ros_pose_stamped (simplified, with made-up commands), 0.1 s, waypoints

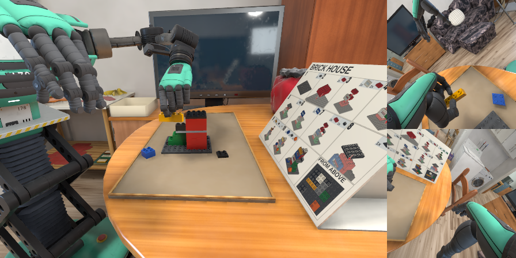R 498 -117 239, 0 0 -100, 100 -1 0, 96, tips 15 -12 123, 21 106 124, 4 107 126, -13 107 122, -28 104 102. L 519 129 145, 0 0 -100, -22 98 0, 4, tips 18 -32 107, 18 -58 108, 7 -44 63, -10 -42 56, -22 -41 51. Base. Camera 778 -288 287, -40 85 -34, 91 42 -3
right_pose: {position: {x: 0.4982, y: -0.1170, z: 0.2393}, orientation: {x: -0.709, y: -0.705, z: 0.000, w: 0.002}}
right_gripper: {position: 0.0960}
right_thumb: {thumb_x: 0.0150, thumb_y: -0.0121, thumb_z: 0.1231}
right_index: {index_x: 0.0211, index_y: 0.1057, index_z: 0.1242}
right_middle: {middle_x: 0.0039, middle_y: 0.1068, middle_z: 0.1256}
right_ring: {ring_x: -0.0125, ring_y: 0.1067, ring_z: 0.1216}
right_little: {little_x: -0.0281, little_y: 0.1044, little_z: 0.1022}
left_pose: {position: {x: 0.5187, y: 0.1286, z: 0.1452}, orientation: {x: -0.111, y: 0.994, z: 0.000, w: 0.002}}
left_gripper: {position: 0.0040}
left_thumb: {thumb_x: 0.0181, thumb_y: -0.0323, thumb_z: 0.1073}
left_index: {index_x: 0.0184, index_y: -0.0582, index_z: 0.1082}
left_middle: {middle_x: 0.0066, middle_y: -0.0445, middle_z: 0.0628}
left_ring: {ring_x: -0.0100, ring_y: -0.0419, ring_z: 0.0562}
left_little: {little_x: -0.0217, little_y: -0.0410, little_z: 0.0510}
base: {forward: 0.0000, left: 0.0000, turn_left: 0.000}

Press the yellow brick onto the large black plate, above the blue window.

right_pose: {position: {x: 0.4984, y: -0.1171, z: 0.2389}, orientation: {x: -0.709, y: -0.705, z: 0.001, w: 0.002}}
right_thumb: {thumb_x: 0.0149, thumb_y: -0.0120, thumb_z: 0.1231}
right_middle: {middle_x: 0.0039, middle_y: 0.1067, middle_z: 0.1256}
right_ring: {ring_x: -0.0126, ring_y: 0.1067, ring_z: 0.1216}
left_pose: {position: {x: 0.5253, y: 0.2255, z: 0.1514}, orientation: {x: -0.174, y: 0.985, z: 0.001, w: 0.000}}
left_gripper: {position: 0.0000}
left_thumb: {thumb_x: 0.0195, thumb_y: -0.0460, thumb_z: 0.0992}
left_index: {index_x: 0.0208, index_y: -0.0458, index_z: 0.1007}
left_ring: {ring_x: -0.0105, ring_y: -0.0412, ring_z: 0.0568}
left_little: {little_x: -0.0207, little_y: -0.0396, little_z: 0.0521}
base: {forward: 0.0000, left: 0.0005, turn_left: 0.000}
